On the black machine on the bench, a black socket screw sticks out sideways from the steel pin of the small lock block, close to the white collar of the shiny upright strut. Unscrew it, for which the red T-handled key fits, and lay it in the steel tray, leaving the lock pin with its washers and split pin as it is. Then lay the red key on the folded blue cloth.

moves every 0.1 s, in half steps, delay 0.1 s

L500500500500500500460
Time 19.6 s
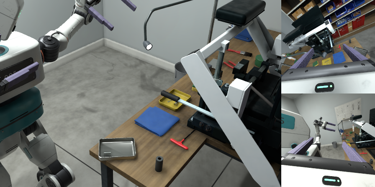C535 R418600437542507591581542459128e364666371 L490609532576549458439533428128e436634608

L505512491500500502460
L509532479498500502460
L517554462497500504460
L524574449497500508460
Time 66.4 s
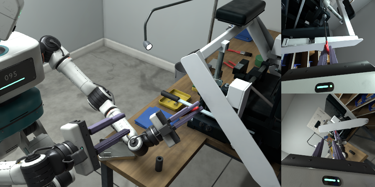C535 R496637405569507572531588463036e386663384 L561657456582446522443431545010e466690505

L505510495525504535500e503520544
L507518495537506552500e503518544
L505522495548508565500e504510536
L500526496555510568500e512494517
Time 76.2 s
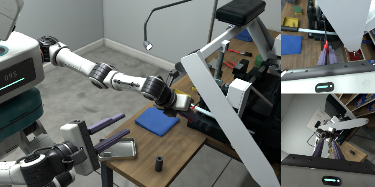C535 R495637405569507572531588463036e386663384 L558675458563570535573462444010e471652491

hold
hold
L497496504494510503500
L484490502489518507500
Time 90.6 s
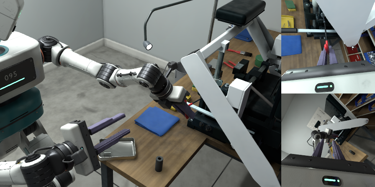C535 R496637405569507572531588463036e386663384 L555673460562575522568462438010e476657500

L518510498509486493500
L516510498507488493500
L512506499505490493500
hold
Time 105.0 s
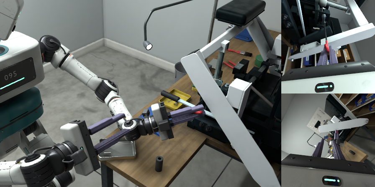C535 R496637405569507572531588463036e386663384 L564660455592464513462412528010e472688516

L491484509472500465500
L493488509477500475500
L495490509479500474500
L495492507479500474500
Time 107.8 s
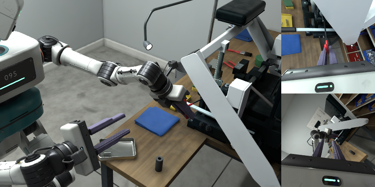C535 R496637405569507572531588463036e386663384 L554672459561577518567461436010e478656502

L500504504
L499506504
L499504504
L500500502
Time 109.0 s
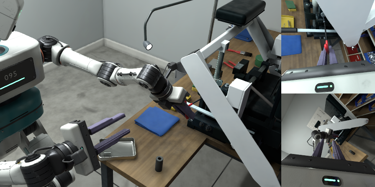C535 R496637405569507572531588463036e386663384 L555673459563575523569462438010e477656502

L516510496507484493500
L516510498507486493500
L514508500505490493500
hold
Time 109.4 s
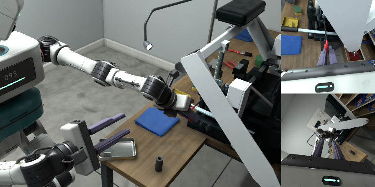C535 R496637405569507572531588463036e386663384 L558675459563570533573462443010e473651493

L504502501502498500500
hold
hold
hold
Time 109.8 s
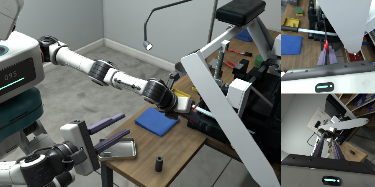C535 R496637405569507572531588463036e386663384 L559676459563569537574462444010e471649491

L508496497488502485500
L511494493478502470500
L513492492474502465500
L513490490474502465500
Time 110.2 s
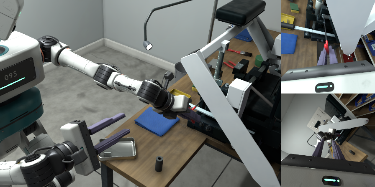C535 R496637405569507572531588463036e386663384 L560675458572563530567447448010e474657497

L515484490464502456500
L519476488452502437500
L519468488442502424500
L513462492438502421500
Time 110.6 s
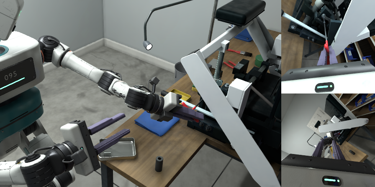C535 R496637405569507572531588463036e386663384 L563671455592537514539414469010e477672509

L508460497438502421500
L502460502438500421500
L497460504438500421500e483528496
L493462511438500421500e486508467
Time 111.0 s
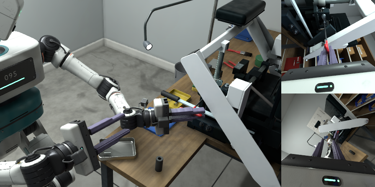C535 R496637405569507572531588463036e386663384 L564664454599491508490401506010e473686518

L489468511447500432500
L491480509464502454500
L493486509474502471500
L495488509477500477500
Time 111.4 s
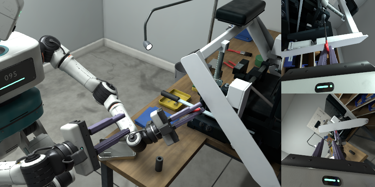C535 R496637405569507572531588463036e386663384 L562658456585450519447424538010e470686510

L495490509479500476500
L495492509479500474500
L493492507481500478500
L496494502491500491500
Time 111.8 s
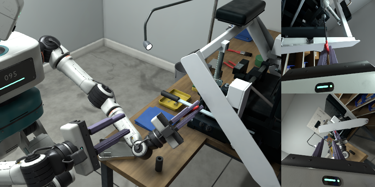C535 R496637405569507572531588463036e386663384 L561656457573438527434444549010e467681498

L498498498498500500500
L493500495500500502500
L493500489502500504500
L496504484510500515500
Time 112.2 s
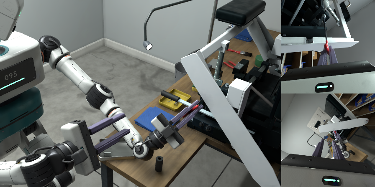C535 R496637405569507572531588463036e386663384 L560656457573437528433445550010e466680495

L500508482519500526500
L507510493524500529500
L509512495524500529500
L507512493524500531500
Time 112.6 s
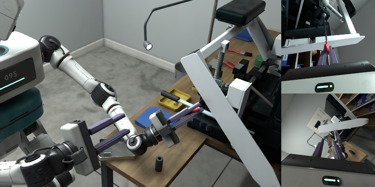C535 R496637405569507572531588463036e386663384 L561657455583449520445427541010e469685506

L511518493534500544500
L513526492546500561500e516502544
L509534493557500574500e517486526
L505538495562500581500e518468498
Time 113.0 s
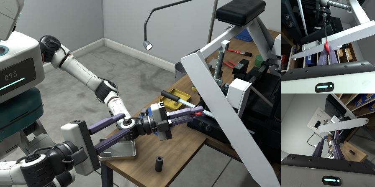C535 R496637405569507572531588463036e386663384 L563662453597480510479404517010e471688515

L498540500565502585500
L486538504565508589500
L473532509562516591500
L460522517557524590500
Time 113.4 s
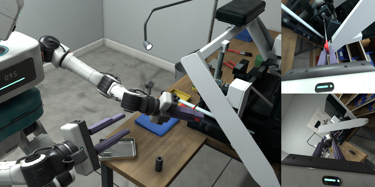C535 R496637405569507572531588463036e386663384 L562670454592539511540414470010e475678511

L458512521550526576500
L468504518537522556500
L482502514524514533500
L495500509510506515500
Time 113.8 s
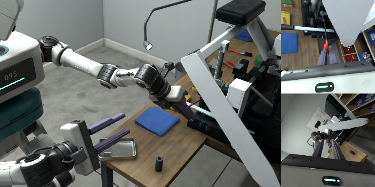C535 R496637405569507572531588463036e386663384 L555672458564575517566457439010e477660503

L501500506
L500502504
L499504504
L499504504
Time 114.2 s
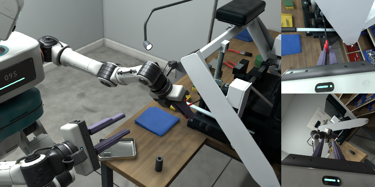C535 R496637405569507572531588463036e386663384 L554672459562577518567461437010e477657502

hold
L502498502
L502494502
L500492504
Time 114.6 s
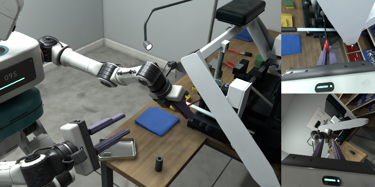C535 R496637405569507572531588463036e386663384 L554673459562577518567461437010e478658503

L500494504502500500500
L500502504502498498500
L504504500503494496500
L508506499507488495500
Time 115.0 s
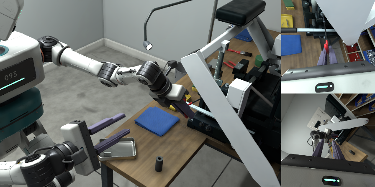C535 R496637405569507572531588463036e386663384 L554672459562576519567461437010e478658503

L514508496509486495500
L516510496509484493500
L516510498509486491500
L516510498507488493500
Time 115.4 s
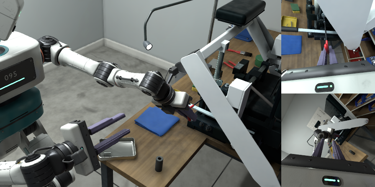C535 R496637405569507572531588463036e386663384 L557674459562572530572462442010e475653496

L512506499505490495500
L506502499502496498500
hold
hold
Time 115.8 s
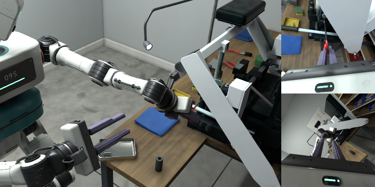C535 R496637405569507572531588463036e386663384 L559676458563569536574462445010e471649490

L508498497490502485500
L513494492478502470500
L513492492475502465500
L513490492474502465500
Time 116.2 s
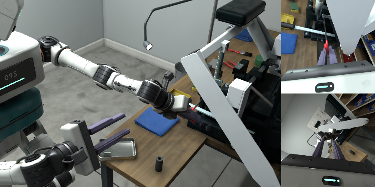C535 R496637405569507572531588463036e386663384 L560675457572563529567447449010e474657496

L515484490466502456500
L519476488452502437500
L519468488442502424500
L513464492440502421500
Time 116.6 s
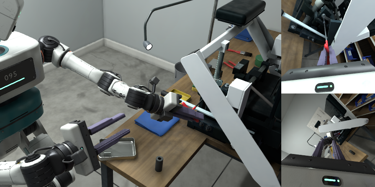C535 R496637405569507572531588463036e386663384 L563671455589543517546418465010e476672508

L508462497438500421500
L502460502438500421500e485542524
L497460504438500421500e484526500
L493462511438500421500e484510466
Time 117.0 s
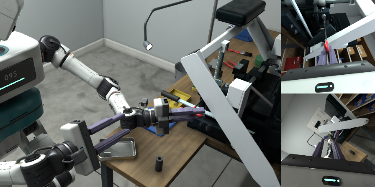C535 R496637405569507572531588463036e386663384 L564663454598484509483402512010e473686518

L489470511448500434500
L491480509464500454500
L493486509474500471500
L495488509479500476500
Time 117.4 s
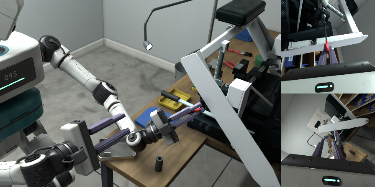C535 R496637405569507572531588463036e386663384 L562658456585451519447424538010e470686510

L495492509481500476500
L495492509479500474500
L495490507481500478500
L496494502
